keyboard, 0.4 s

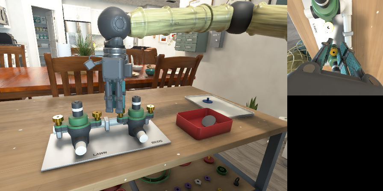R -80 187 470, 0 100 0, 8 0 100, 24. Camera 1105, 1 31 95, 100 -4 0

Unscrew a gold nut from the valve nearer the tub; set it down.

> d4 s11 q47 x5
